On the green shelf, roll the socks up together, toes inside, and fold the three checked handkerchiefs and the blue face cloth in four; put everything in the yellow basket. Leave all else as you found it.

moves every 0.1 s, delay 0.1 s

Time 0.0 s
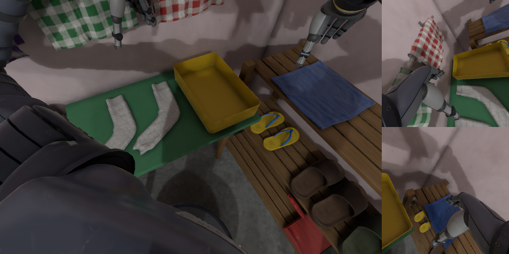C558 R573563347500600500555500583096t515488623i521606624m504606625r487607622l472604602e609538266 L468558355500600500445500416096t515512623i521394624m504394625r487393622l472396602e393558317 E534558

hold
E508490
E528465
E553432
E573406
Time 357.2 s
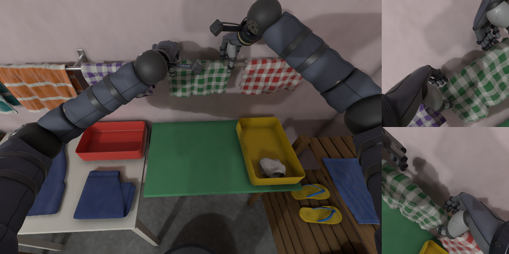C550 R533579390498599510481489598045t515517624i521577626m504577626r487577621l473579609e595562310 L487579387504584554493554416046t515483624i521423625m504423625r487423621l472420610e415580305 E500550

hold
Rt500501500i500498500m500499500r500498500l500498500 Lt500499500r500502500l500503500
Rt500506499i500496499m500498499 Lt500495500i500502500m500502500
Rt500501500i500499500m500499500 Lt500498500m500503500l500502500
Rt500504500i500497500m500498500 Lt500496500i500502500m500502500
Rt500501500m500497500r500497500l500497500 Lt500498500i500503500m500503500r500503500l500502500
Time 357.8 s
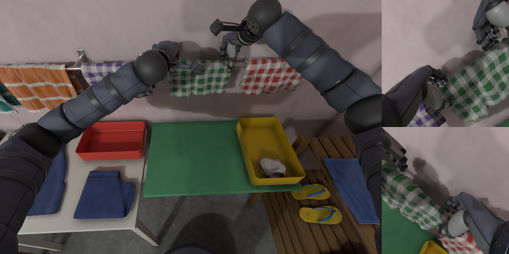C550 R533579390498599510481489598041t515520624i521575625m504576625r487576622l472578609e595562310 L487579387504584554493554416041t515481624i521425625m504425625r487424621l472423610e415580305 E500550

Rt500503500m500499500 Lt500497500i500501500m500501500
Rt500501500m500498500 Lt500495499i500503499m500502499
Rt500503500i500498500 Lt500499500i500501500m500501500
Ri500497500m500496500r500497500l500497500 Lt500496500i500502500m500502500r500503500l500503500
Rt500503500m500499500 Lt500502500i500499500m500499500
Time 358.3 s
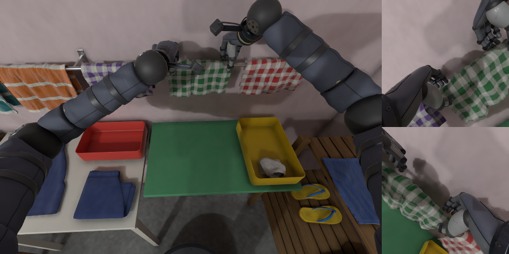C550 R533579390498599510481489598035t515522624i521572626m504573625r487573621l472575609e595562310 L487579387504584554493554416034t515476624i521428625m504427625r487427621l472425610e415580305 E500550

Rt500501500i500499500m500498500 Lt500496500i500502500m500501500
Rt500503500i500498500 Lt500501500m500503500
Rt499500500i500501500 Lt500498500i500500501m500501500
Ri500501500m500499500 Lt500495499i500502500m500502500
Rt500501500i500498500m500497500r500498500l500498500 Lt500499500i500501500r500502500l500503500
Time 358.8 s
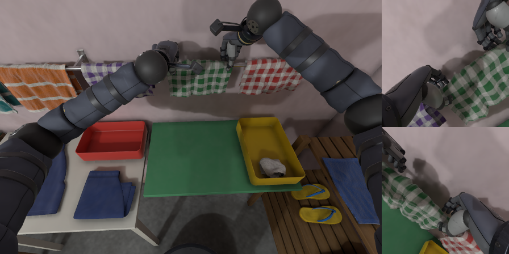C550 R533579390498599510481489598029t515525624i521569626m504570625r487570621l472572609e595562310 L487579387504584554493554416031t515475624i521429625m504429625r487430621l472427610e415580305 E500550

Rt500504499i500496499m500499499 Lt500496499i500503499r500504500l500505500
Rt500502500i500498500m500498500r500498500l500498500 Lt500502500i500501500r500504500
Rt500503500i500498500m500499500 Lt500497500i500502500m500501500r500503500
Rt500499500i500501500 Lt500497500
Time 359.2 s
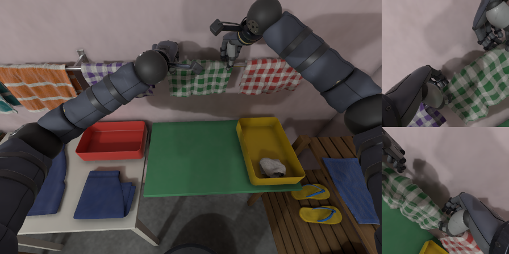C550 R533579390498599510481489598025t515527624i521567625m504568625r487568621l472570609e595562310 L487579387504584554493554416026t515472623i521431625m504430625r487433621l472432610e415580305 E500550

Rt500499500 Li500502500l500501500
Rt500501500i500498500m500497500r500497500l500497500 Lt500503500m500502500r500501500l500502500
Rt500503500m500499500r500494500l500494500 Lt500499500i500501500m500501500r500502500
Rt500502500i500498500m500498500r500498500l500498500 Lt500501501i500502500m500503500r500500501l501500500
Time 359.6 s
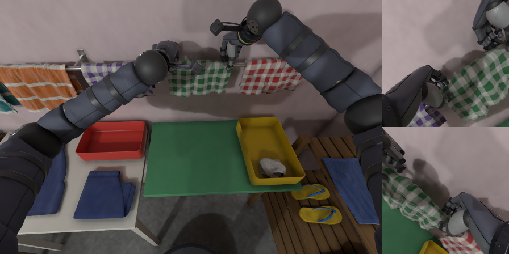C550 R533579390498599510481489598025t515527624i521567625m504567625r487567621l472569609e595562310 L487579387504584554493554416023t515470624i521433625m504431625r487435621l472433610e415580305 E500550

Rt500502500r500495500l500495500 Lt500499500i500501500m499500500r500501500l500501500
Rt500504499i500498499m500498499 Lt500496500i500502500m500501500r500502500l500502500
Rt500501500i500499500m500499500 Lt500499500i500499500r500503500l500503500
Rt500503500i500498500 Lt500497500i500501500m500501500
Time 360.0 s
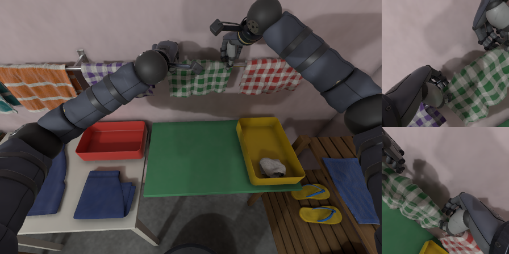C550 R533579390498599510481489598020t515530624i521564625m504565625r487561622l472563610e595562310 L487579387504584554493554416021t515470624i521434625m504433625r487436622l472434610e415580305 E500550

R500500500t500499500i500502500m500501500 Lt500501500i500499500m500499500
Rt500504499i500499500m500499500r500499500l500499500 Lt500497499i500502500m500501500
Rt500501500m500498500r500503500l500502500 Lt499500500i500502500m500503500r500499500l500499500
Rt500503500m500499500r500499500l501500500 Lt500499500i500501500m500501500r500500499l500500499
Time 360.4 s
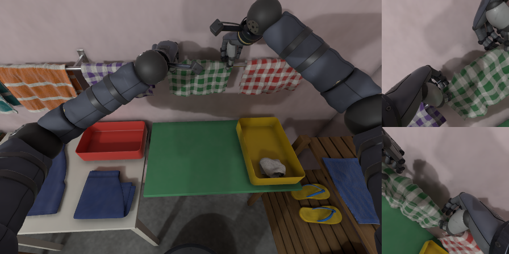C550 R533579390498599510481489598019t515530624i521564625m504565625r487560621l472562610e595562310 L487579387504584554493554416019t515468624i521434625m504433625r487438622l473436610e415580305 E500550

Rt500505499i500498500r500499500l501499500 Lt500496499i500501499m500501499r500501500l500501500
Rt500506499m500499500l500498500 Lt500501500i500502500m500503500r500499500l500499500
Rt500502500i500501500m500500501r500499500l500498500 Lt500498500i500501500m500501500r500502500l500502500
Rt500505499i500499500m500499500r500499500 Lt500496499i500501500m500501500
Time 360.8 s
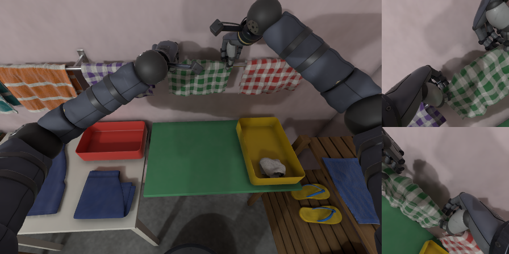C550 R533579390498599510481489598016t515531624i521562625m504563625r487559621l473561610e595562310 L487579387504584554493554416016t515467624i521436625m504436625r487438622l473437609e415580306 E500550

Rt500506499i500498500m500499500r500498500l500499500 Li500502500
Rm500498499 Lm500501500r500502500
Ri500498499l500499500 Ll500501500
Rt500507498i500497499r500499500l500498500 Lt500496499
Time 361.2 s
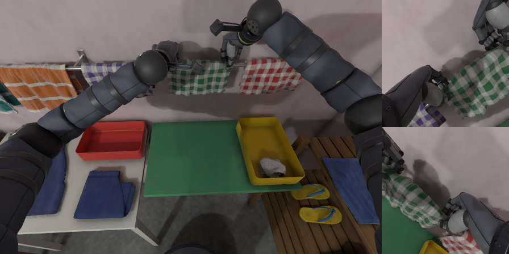C550 R533579390498599510481489598015t515532624i521562625m504562625r487558621l472560610e595562310 L487579387504584554493554416015t515467624i521437625m504437625r487440621l473438609e415580306 E500550

Rm500499500
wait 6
Lt500495499l500501500
hold
hold
Li500503499m500501500r500501500
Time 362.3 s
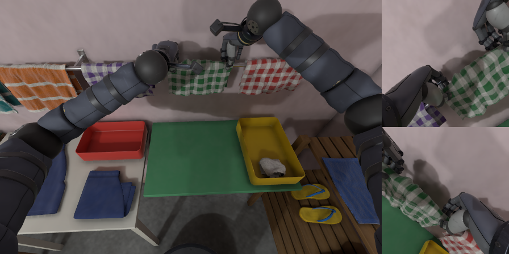C550 R533579390498599510481489598014t515532624i521562625m504561625r487557622l472558609e595562310 L487579387504584554493554416014t515467624i521437625m504438625r487441622l473440609e415580306 E500550

hold
L500501502
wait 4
L500500501t500494499
R500499501t500508498i500496499m500499500 L500499500t500493498i500503499
R500498501 L500498499r500501500
R499497501 L499498499i500504499m500501500
R499496500 L499498499
R500497500 L500498499
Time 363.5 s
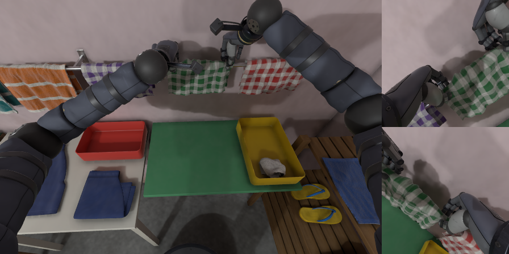C550 R533578390498599510481489598014t515532624i521561625m504560625r487557621l472558609e594561310 L487579386504584554493554416014t515466624i521437625m504438625r487441622l473440609e415580306 E500550

R500499501r500499500 L500498500
R500499502 L500499500
R500499501t500505499 L500499500
R500499501 L500499500
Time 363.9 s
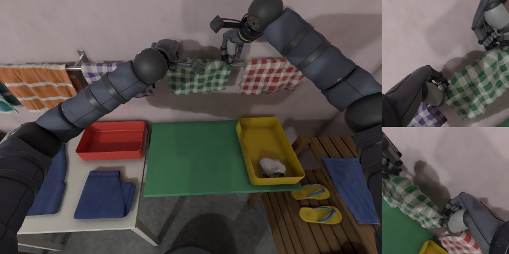C550 R533577390498599510481489598009t515535624i521559624m504560625r487556622l472558609e594561311 L487577386504584554493554416008t515463623i521440624m504439625r487442622l473440609e415579306 E500550

R500499501m500499500 L500498500r500501500l500501500
R500499501i500499500l500499500 L500498499
R500498500t500503499 L500498499
R500498500r500499500 L500498499
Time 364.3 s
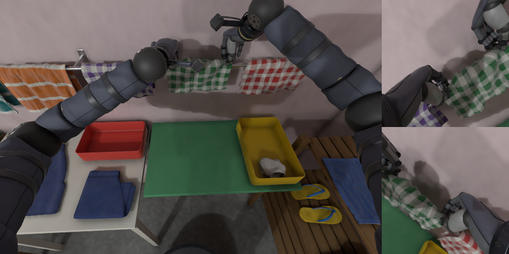C550 R533576390498599510481489598005t515539623i521558624m504559625r487556621l472558609e594560311 L487577385504584554493554416006t515461622i521441624m504439625r487443622l472441609e415579306 E500550

R500498500i500499500m500499500 L500498499
R500497500 L500498498
R500497499 L499497498t500499500
R500497499500499500500t500501500l500499500 L499497499500500499500
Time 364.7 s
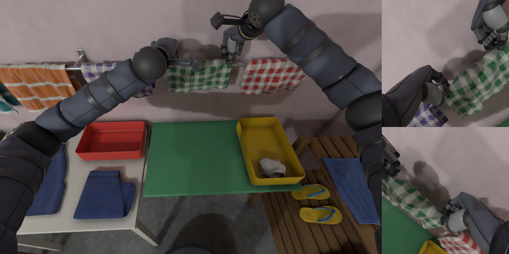C550 R533575390498599510481489598002t515541622i521557624m504558625r487555621l472557609e594560311 L487576384504584554493554416005t515460622i521441624m504439625r487443622l473441609e415579306 E500550

R500497500 L500498499
R500497500r500499500 L500498498m500501500
Ri500499500 Lt500502502i500501501m500504500r500505500l500505500
Rt500501500m500499500
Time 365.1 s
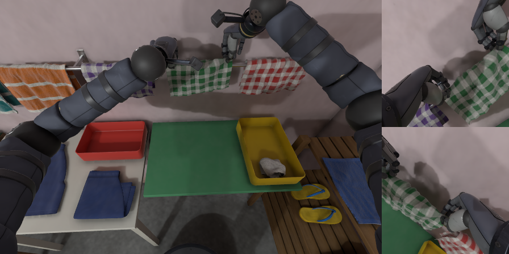C550 R533574390498599510480490597001t515541622i521557624m504558625r487555621l472556609e594559311 L487575384505584554494554416004t515460622i521441624m504439625r487443622l473441609e415579306 E500550

Lt500501502i500502501m500504500r500505500l500505500
Rl500499500 Lt500497500i500504500m500504500
Ri500499500r500499500 Lt500496500i500505500m500504500
Rt500502500 Lt500496500i500505500m500504500
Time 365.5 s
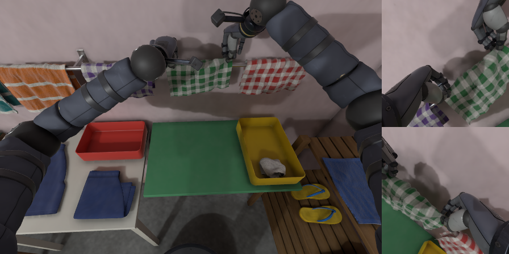C550 R533574390498599510480489597001t515541623i521556625m504558625r487554621l472556609e594559311 L487575384505584554494554416002t515461624i521443625m504444625r487448622l472447609e415578306 E500550

Ri500498500 Li500505500m500504500
Rm500499500 Lt500496499i500502499m500501500
Rt500502499i500497499m500498499r500499500l500499500 Lt501492497i499505498m500502499
Rt500503499 Lt500495499i500503499m500501500
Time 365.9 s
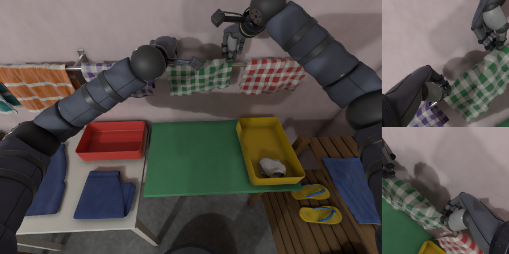C550 R533574390498599510480489597000t515542623i521556625m504558625r487553621l472555609e594559311 L487575384505584554494554416000t515458625i521447626m504449625r487449622l472447609e415578306 E500550

Rr500499500 Lt500496499m500501500
Rm500498500 Li500503499
L500499500499500500500t501497499i499502499m500500499l500499500
Lt500499499i499501499m500499500r500499500
L501499500497500500500t500507500i500495500m500494500r500493500l500494500
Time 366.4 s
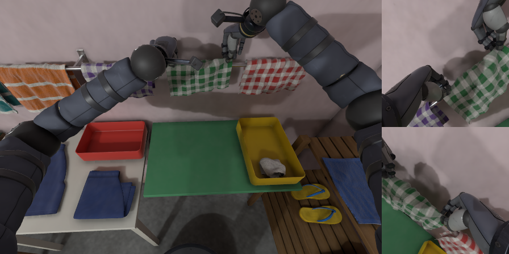C550 R533574390498599510480490597000t515542623i521556625m504557625r487552621l472554609e594559311 L487575384505584553493554416000t515457624i521447626m504449625r487449622l472447609e415578306 E500550

Rl500499500 L501499501496500501500t500504500i500499500m500498500r500497500l500497500
L501498501496500501500t500509500i500493500m500492500r500492500l500492500
L500498501495500500500t500502500i500499500m500498500r500498500l500498500
L500498501495500500500t500508500i500492500m500492500r500492500l500492500
